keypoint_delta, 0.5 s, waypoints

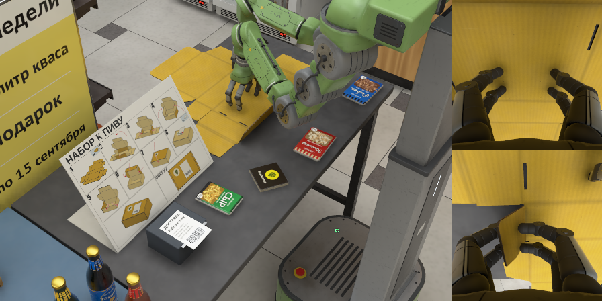R 73 1271 1741, -1 100 0, -62 0 -79, 1, tips 19 -21 130, 18 -5 127, -18 -4 127, -18 -21 130. L 65 1280 1565, -1 100 1, -62 1 -78, 78, tips 18 47 147, 18 -47 146, -18 -46 147, -18 47 146. Base. Camera 1298, 0 70 71, 100 0 0

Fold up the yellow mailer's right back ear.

R504505496499499496505499504t500505498i500494497m500494497r500510496 L503519495507500502501500495t500500499i500502500m500500500r500498501 B500500500
